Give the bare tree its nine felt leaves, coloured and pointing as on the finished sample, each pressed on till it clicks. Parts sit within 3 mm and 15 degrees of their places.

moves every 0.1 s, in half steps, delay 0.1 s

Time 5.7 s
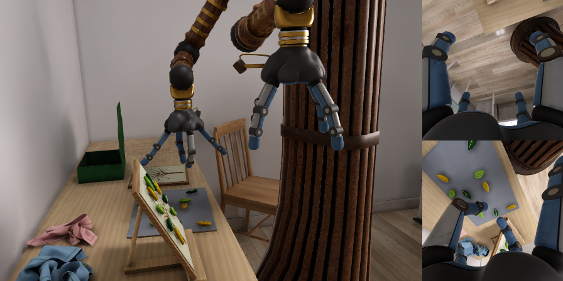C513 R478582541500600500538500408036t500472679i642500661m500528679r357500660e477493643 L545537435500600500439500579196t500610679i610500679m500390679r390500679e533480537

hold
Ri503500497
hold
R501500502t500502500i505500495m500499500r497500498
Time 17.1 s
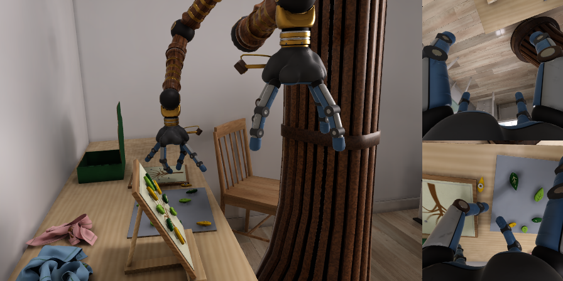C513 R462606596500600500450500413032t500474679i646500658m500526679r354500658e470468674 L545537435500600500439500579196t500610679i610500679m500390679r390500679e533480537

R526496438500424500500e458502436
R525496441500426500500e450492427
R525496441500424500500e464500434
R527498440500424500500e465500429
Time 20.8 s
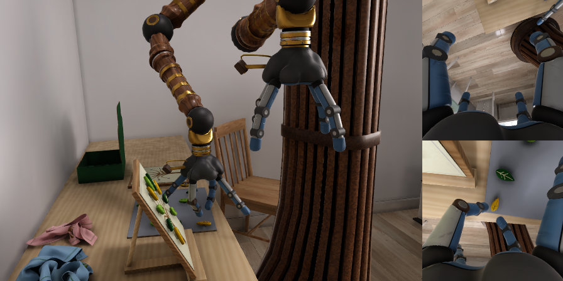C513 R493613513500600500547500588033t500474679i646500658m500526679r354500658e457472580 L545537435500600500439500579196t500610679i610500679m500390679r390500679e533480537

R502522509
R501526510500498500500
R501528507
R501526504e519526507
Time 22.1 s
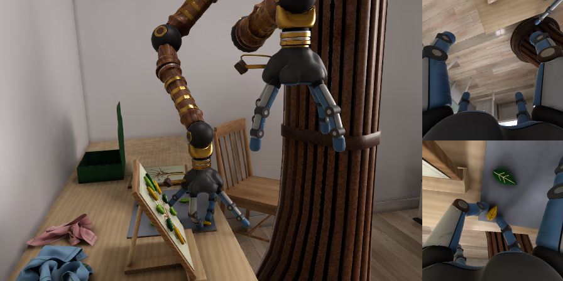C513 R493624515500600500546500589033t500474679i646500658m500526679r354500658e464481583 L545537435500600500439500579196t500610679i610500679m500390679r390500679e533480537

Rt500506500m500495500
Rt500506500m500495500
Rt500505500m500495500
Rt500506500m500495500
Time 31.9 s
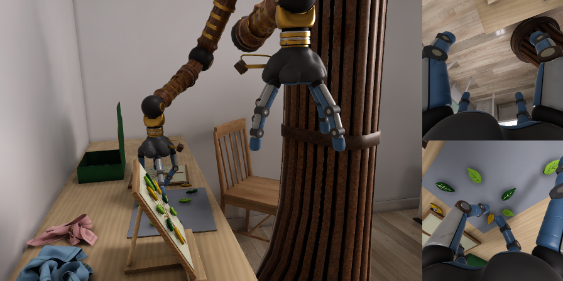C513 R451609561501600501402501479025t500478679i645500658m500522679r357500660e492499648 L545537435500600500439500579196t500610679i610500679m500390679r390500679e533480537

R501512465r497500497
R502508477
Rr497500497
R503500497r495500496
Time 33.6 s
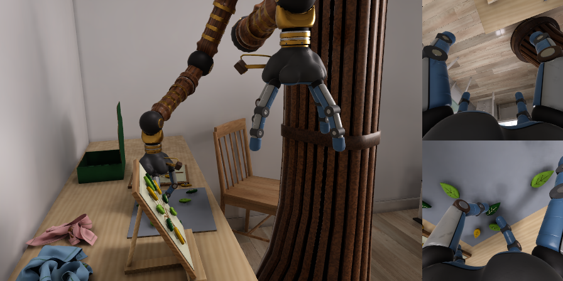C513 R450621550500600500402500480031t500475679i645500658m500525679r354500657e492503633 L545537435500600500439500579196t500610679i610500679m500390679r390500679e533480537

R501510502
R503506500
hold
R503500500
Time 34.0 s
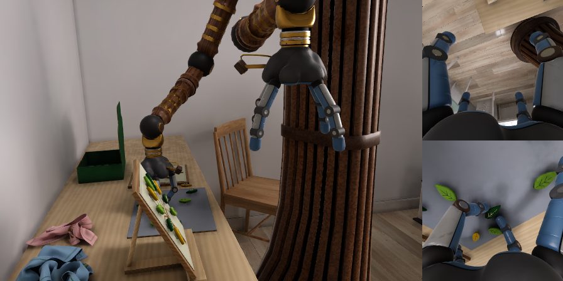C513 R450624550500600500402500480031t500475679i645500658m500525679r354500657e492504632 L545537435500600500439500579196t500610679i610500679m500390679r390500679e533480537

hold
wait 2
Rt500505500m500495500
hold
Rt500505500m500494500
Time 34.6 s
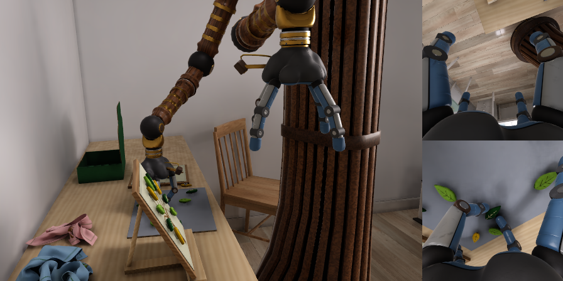C513 R450624550500600500402500480027t500477679i645500658m500523679r354500657e492504631 L545537435500600500439500579196t500610679i610500679m500390679r390500679e533480537

Rt500506500m500494500
Rt500505500m500494500
Rt500501499m500497499
Rt500504497i498500502m500493496r503500502
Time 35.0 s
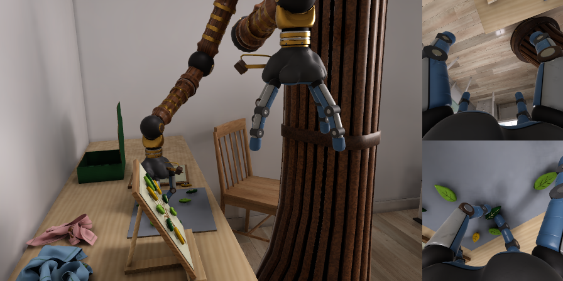C513 R450624550500600500402500480018t500482680i645500658m500519681r354500657e492504632 L545537435500600500439500579196t500610679i610500679m500390679r390500679e533480537

Rt500507495i493500506m500489493r507500506
Rt500509495m500488493r508500506
Ri492500506r508500506
Rt500509496i492500506m500488494r508500506
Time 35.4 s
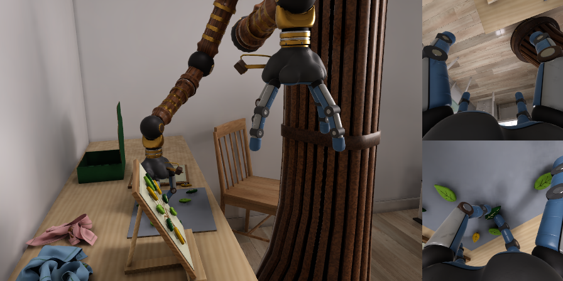C513 R450624550500600500402500480017t500482679i640500663m500518679r361500663e492504631 L545537435500600500439500579196t500610679i610500679m500390679r390500679e533480537

Ri492500506r508500505
R503488500i492500505r508500505
R503470500i492500505r508500505
R501450507502498499500i492500505m500487493r508500505e486488523
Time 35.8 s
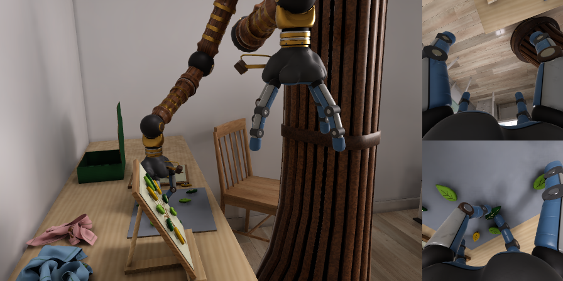C513 R450623550500600500402500480016t500482679i630500670m500518679r370500669e492504632 L545537435500600500439500579196t500610679i610500679m500390679r390500679e533480537

R499434520i492500505r507500504e484484540
R494432545i492500504r508500504e491480560
R492440579r507500504e497474582
R489458603500498500500e499468591
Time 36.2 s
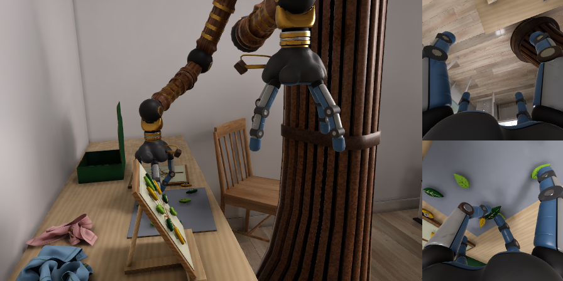C513 R449609557500600500402500479016t500482679i620500675m500518679r379500674e491501642 L545537435500600500439500579196t500610679i610500679m500390679r390500679e533480537

R486478615i496500501r504500502
R486492618502498499500
R486498618
R486502618500498497500
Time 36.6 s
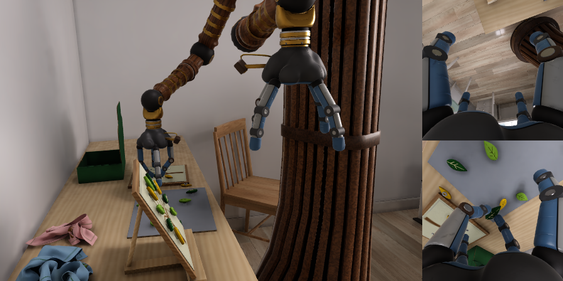C513 R445605582499600500403499477016t500482679i615500677m500518679r384500677e493493663 L545537435500600500439500579196t500610679i610500679m500390679r390500679e533480537

R488506614500496497500
R490508604e490452556
R491508593e475448548
R490510577e485462534
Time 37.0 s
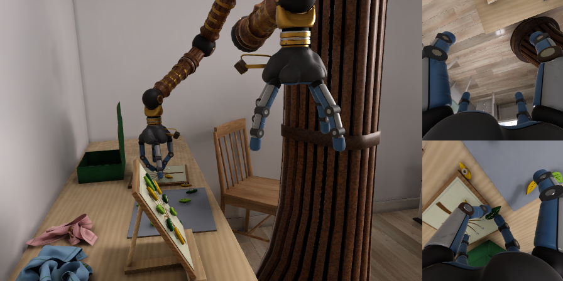C513 R442607607500600500403500476016t500482679i615500677m500518679r384500677e495484679 L545537435500600500439500579196t500610679i610500679m500390679r390500679e533480537

R493510562
R497506545
R498504531
R502502517
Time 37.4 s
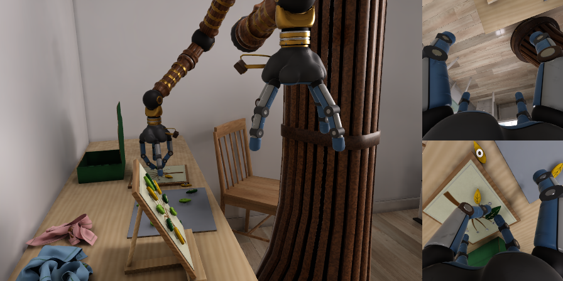C513 R440609620500600500403500476016t500482679i615500677m500518679r384500677e494478685 L545537435500600500439500579196t500610679i610500679m500390679r390500679e533480537

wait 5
R503498500
hold
hold
R504512499
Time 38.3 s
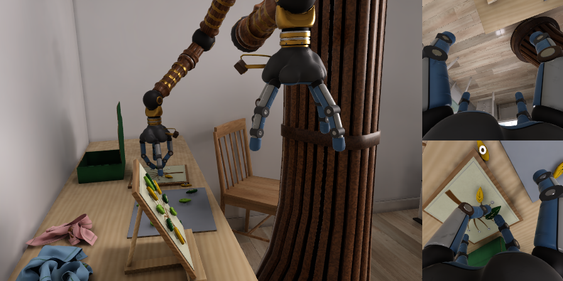C513 R440609621500600500403500476016t500482679i615500677m500518679r384500677e495477686 L545537435500600500439500579196t500610679i610500679m500390679r390500679e533480537

R504528499
R504536499501500502500
R504536502
R504530499
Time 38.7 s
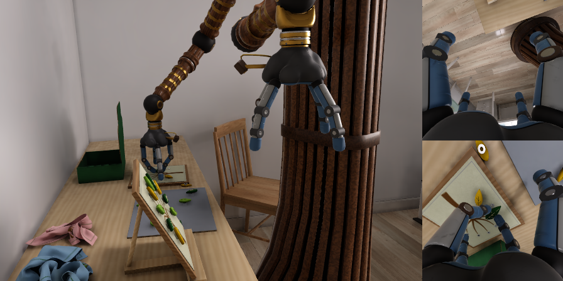C513 R441615621500600500403500476016t500482679i615500677m500518679r384500677e495480683 L545537435500600500439500579196t500610679i610500679m500390679r390500679e533480537

R503520500
R503512500
R502510499
R502508499
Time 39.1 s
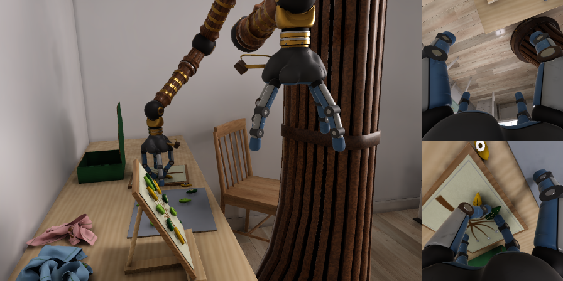C513 R441620621500600501403500476016t500482679i615500677m500518679r384500677e495483680 L545537435500600500439500579196t500610679i610500679m500390679r390500679e533480537

R503506500
hold
hold
R503504500t500510494i502500500m500484491r498500499
Rt500517489i504500499m500475484r496500498
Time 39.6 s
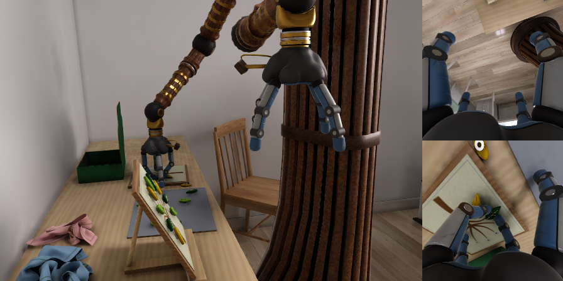C513 R441622621500600500403500476016t500482679i615500677m500518679r384500677e495484679 L545537435500600500439500579196t500610679i610500679m500390679r390500679e533480537

R503506500t500522486i503500499m500468478r497500499
R503508500i499500500r499500500
R503510500r502500501
R503512500i498500501
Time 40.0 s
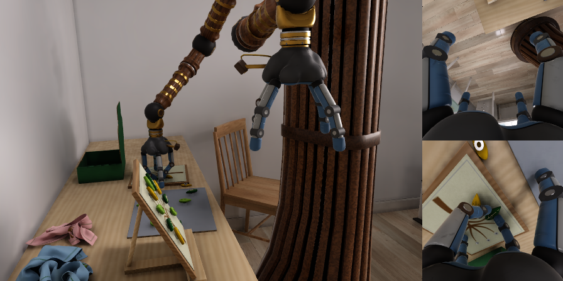C513 R441622621500600500403500476015t500483678i617500676m500517678r381500676e495484679 L545537435500600500439500579196t500610679i610500679m500390679r390500679e533480537

R503514500
R501514502
R501516502
hold
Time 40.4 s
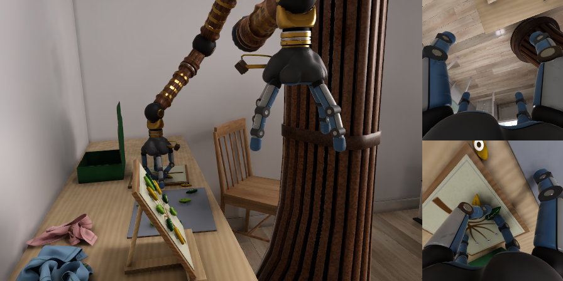C513 R441622621500600500403500476015t500483678i616500677m500517678r383500676e495484678 L545537435500600500439500579196t500610679i610500679m500390679r390500679e533480537

hold
R503508500
R504500502
R505500503
R510502505498498501500
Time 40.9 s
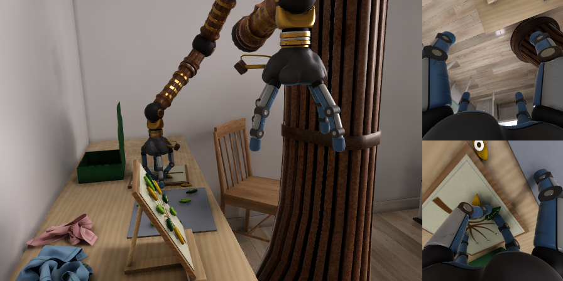C513 R441622621500600500403500476015t500483678i616500677m500517678r383500676e495484679 L545537435500600500439500579196t500610679i610500679m500390679r390500679e533480537

R516500510500494500500
R523502514500492500500
R530502519501490502500
R534502521503488500500e499486514
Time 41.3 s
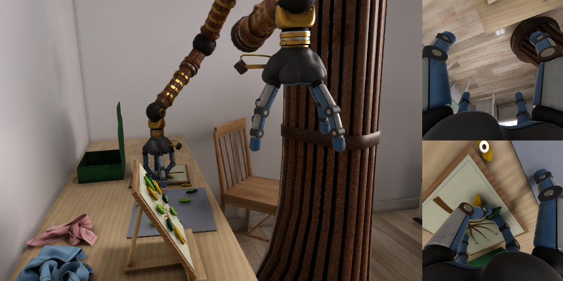C513 R442622622499600500404499472015t500484678i616500677m500518679r383500676e496483681 L545537435500600500439500579196t500610679i610500679m500390679r390500679e533480537

R535502522502486499500e482476516
R537502524500486497500i499500500m500466477r501500501e472468516
R538502525500486497500e482474516
R538502525502486499500t500518489
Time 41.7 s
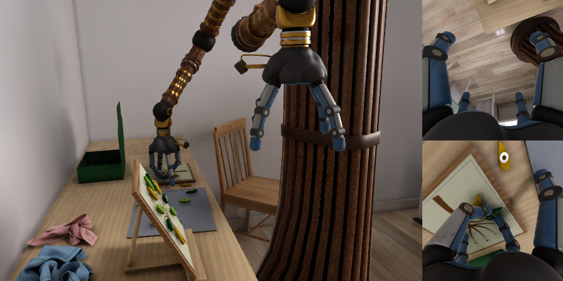C513 R448622626499600500407499463015t500485677i616500677m500519679r383500677e494478685 L545537435500600500439500579196t500610679i610500679m500390679r390500679e533480537

R534502524502488499500
R531502521503492497500
R524502516503494497500
R516502512
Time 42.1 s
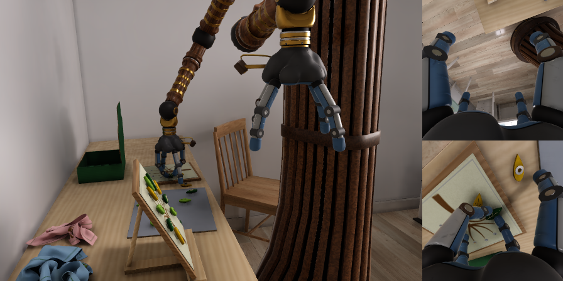C513 R454622629498600500411498455015t500486677i615500677m499520679r384500677e495475688 L545537435500600500439500579196t500610679i610500679m500390679r390500679e533480537

R505504506502498499500
R500504503
R498502501
Rm502465476
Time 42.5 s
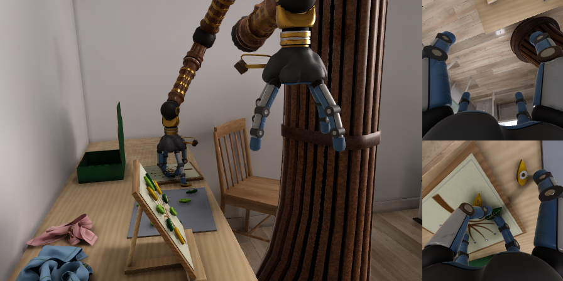C513 R455622630499600500412499453014t500485678i615500677m499519679r384500677e495475689 L545537435500600500439500579196t500610679i610500679m500390679r390500679e533480537

hold
hold
R503498500
hold
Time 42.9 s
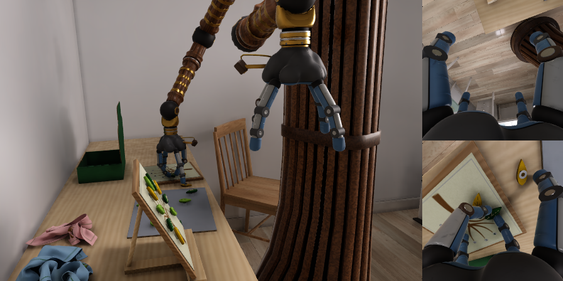C513 R455622630499600500412499453014t500484678i615500677m499518679r384500677e495475688 L545537435500600500439500579196t500610679i610500679m500390679r390500679e533480537

Rt500517489m502468478
Rt499514492i503500499m502474483r498500499
R503498500t500510494i505500498m503479487r495500497
Rt500506497i509500496m503485492r492500496
Rt500502499i511500494m503490495r489500494
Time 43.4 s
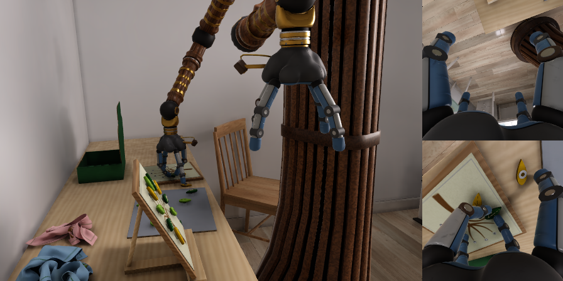C513 R455622630499600500412500453015t500484678i617500676m499518679r383500677e495475688 L545537435500600500439500579196t500610679i610500679m500390679r390500679e533480537

Ri512500493r488500493
R503498500i511500494r489500493
Rt499504498i508500495r492500495
Ri505500497r494500496
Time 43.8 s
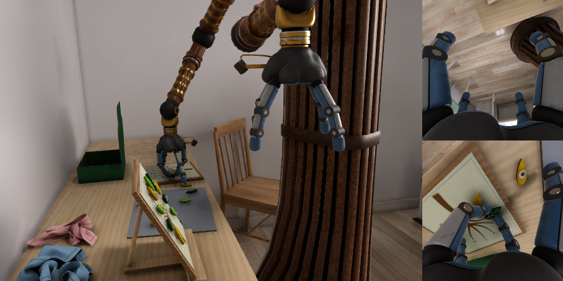C513 R455622630499600500412500453017t500482679i631500669m500518679r370500669e495475689 L545537435500600500439500579196t500610679i610500679m500390679r390500679e533480537

hold
Rm502492496
R501502502t500501499i499500500m501497498r501500500
R501504504t500499500i498500501m500501500r502500501
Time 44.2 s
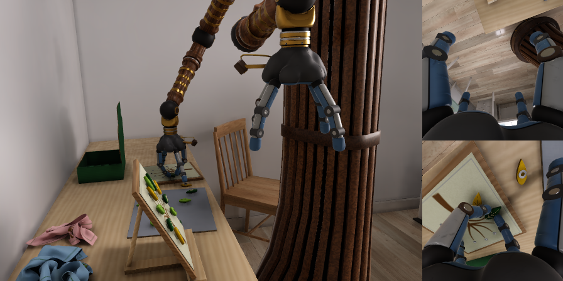C513 R455622630499600500412500453017t500482679i636500666m500518679r364500666e495475689 L545537435500600500439500579196t500610679i610500679m500390679r390500679e533480537

Rt500499500m500501500
Rt500498500m500502500
Rt500497500m500502500
Rt500496500m499504500
R503500500t500496500
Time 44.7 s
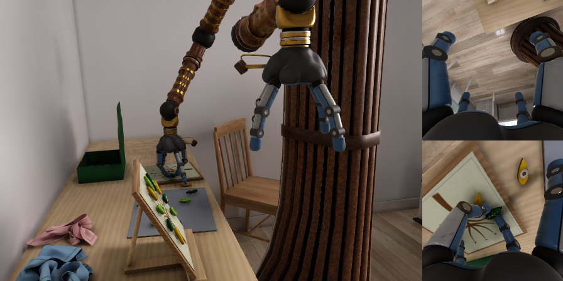C513 R455622630499600500412500453021t500480679i634500667m500520679r366500666e495475688 L545537435500600500439500579196t500610679i610500679m500390679r390500679e533480537

Rt500496501m499504500
Rt500495501
Rt500495502m500503501
hold
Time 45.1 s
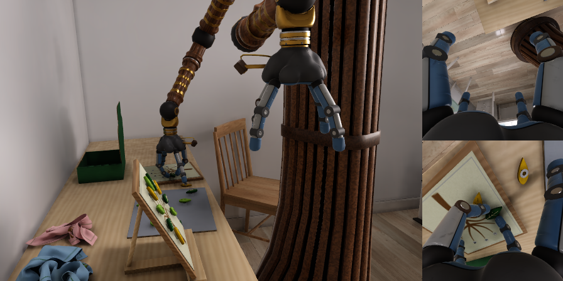C513 R455622630499600500412499453025t500479677i634500667m500523678r366500666e495475688 L545537435500600500439500579196t500610679i610500679m500390679r390500679e533480537

R503496500t500495503
R503482500499500498500t500494503
R504466499499498498500m500499500
R510450494500486500500t500498501
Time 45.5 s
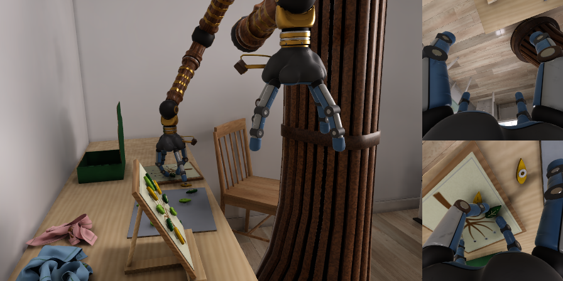C513 R455620630500600500412500453031t500474680i634500667m500525679r366500666e494474689 L545537435500600500439500579196t500610679i610500679m500390679r390500679e533480537

R517444480500472500500t500503499i505500497r495500497
R523458472502454499500i508500494r492500495
R528476465500438497500i508500493r491500494e448472489
R530490461499430498500i505500495r494500495e475496487
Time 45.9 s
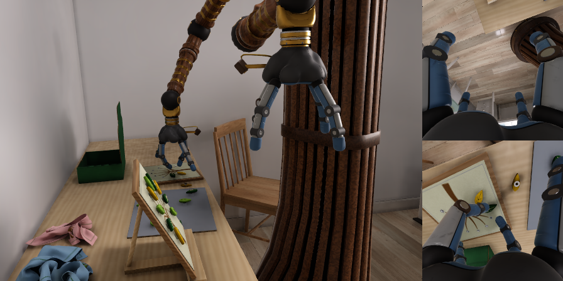C513 R459610625500600500428500431028t500476679i640500663m500524679r359500662e489466693 L545537435500600500439500579196t500610679i610500679m500390679r390500679e533480537

R533498461500430500500e504518489
R534502463500430500500i505500496r497500497e515528487
R532504464500432500500r496500496e519532486
R531508462500440500500i505500496e524534485
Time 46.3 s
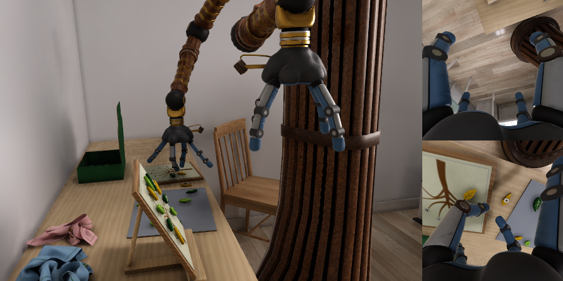C513 R465610617500600500475500403028t500476679i641500662m500524679r357500661e488468690 L545537435500600500439500579196t500610679i610500679m500390679r390500679e533480537

R529510464500450500500i504500496r495500496e525536483
R523508472500470500500e522530486
R516506481i503500497r497500497e518520490
R509502492i505500496
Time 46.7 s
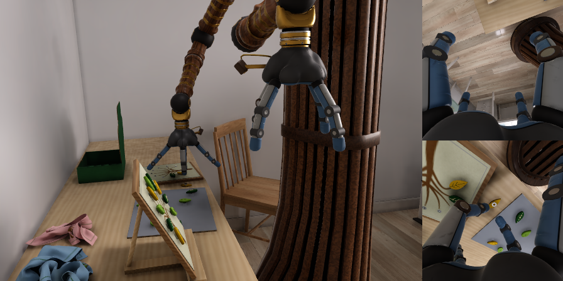C513 R470612610501600500506500400028t500476679i642500661m500524679r354500658e493475687 L545537435500600500439500579196t500610679i610500679m500390679r390500679e533480537

hold
Ri503500497
hold
hold
Rt500490504m500510504
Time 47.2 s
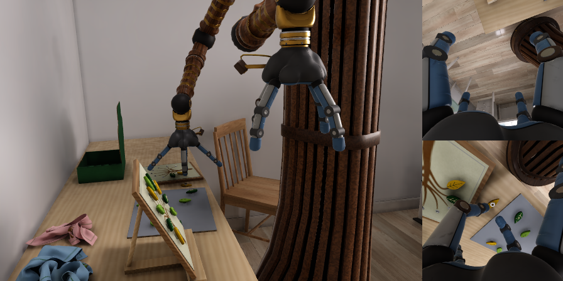C513 R471613610500600500506500400028t500476679i646500657m500524679r354500657e495476687 L545537435500600500439500579196t500610679i610500679m500390679r390500679e533480537

Rt500463508m500537508
Rt500443507m500563506
Rt500433498m500567499
Rt500452493m500554492
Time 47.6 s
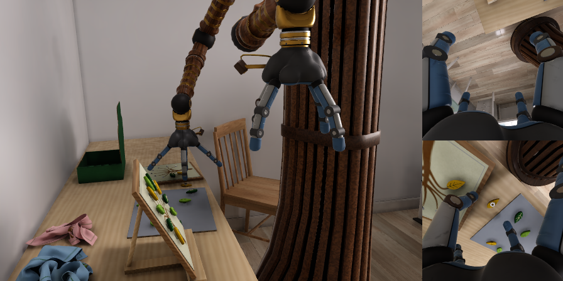C513 R471613610500600500506500400118t500431688i646500657m500568688r354500657e495476687 L545537435500600500439500579196t500610679i610500679m500390679r390500679e533480537

Rt500470492
hold
hold
hold
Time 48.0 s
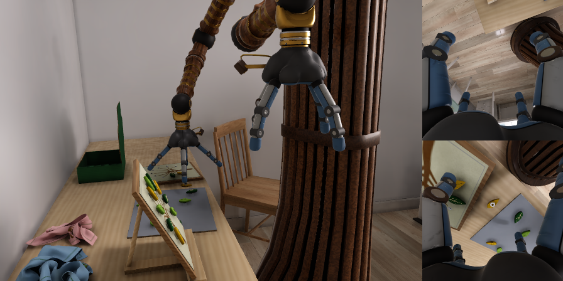C513 R471613610500600500506500400196t500391680i646500657m500609680r354500657e495476687 L545537435500600500439500579196t500610679i610500679m500390679r390500679e533480537

hold
hold
Rt500501500 Li505500498r495500498
Li517500492r483500493
Li520500490r480500490
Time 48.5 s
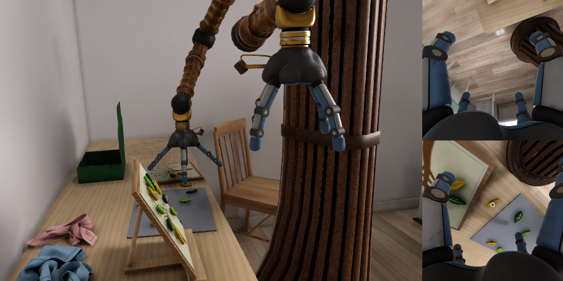C513 R471613610500600500506500400196t500390679i646500657m500609679r354500657e495476687 L545537435500600500439500579196t500610679i610500679m500390679r389500679e533480537

Li523500487r478500487
Li518500489r484500489
Li513500491r486500490
Li510500492r491500493
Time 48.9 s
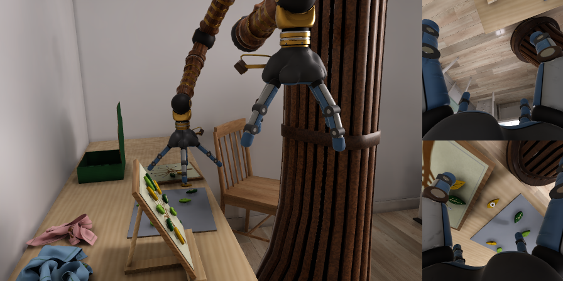C513 R471613610500600500506500400196t500391679i646500657m500609679r354500657e495476687 L545537435500600500439500579196t500610679i636500665m500390679r365500666e533480537

Lr493500495
Rt500502500m500498500 L503496500t500498500m500502500r496500497
Rt500508500m500493500 L503468500t500492500m500508500r498500498e469468495
Rt500512500m500489500 L503436500t500488500m500512500e438432490
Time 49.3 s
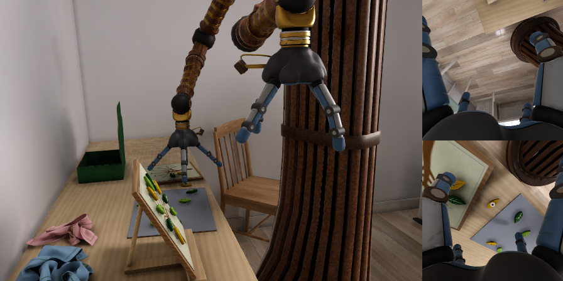C513 R471613610500600500506500400196t500391679i646500657m500609679r354500657e495476687 L545537435500600500439500579196t500609679i646500658m500391679r354500658e533480537

Rt500510499m500490499 L503420500t500489500m500511500e427412486
Rt500508499m500490499 L504416499t500492500m500511500e429402485
Rt500505500m500490500 L503418497t500495500m500511500e433396484
Rt500505500m500488500 L504422499t500495500m500511500e450414485
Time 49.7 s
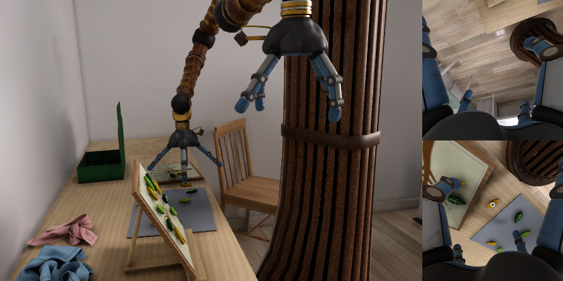C513 R471613610501600500506500400172t500404679i646500657m500596679r354500657e495476687 L545521435499600500439500579172t500596679i646500658m500405679r359500662e518462534

Rt500506500m500488500 L504448499t500494500m500511500e475454493
Rt500507500m500489500 Lt500493500m500511500
Rt500508500m500488500 L504498499t500492500m500511500
Rt500508500m500488500 Lt500492500m500511500
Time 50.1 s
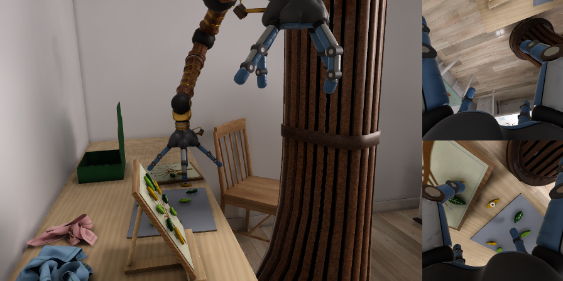C513 R471613610500600500506500400151t500412679i646500657m500582679r354500657e495476687 L545510435500600500439500579151t500588679i646500658m500418679r360500662e512451532

Rt500508500m500488500 Lt500492500m500512500
Rt500508500m500488500 Lt500492500m500512500
Rt500508500m500488500 Lt500492500m500512500
Rt500508500m500488500 Lt500492500m500512500
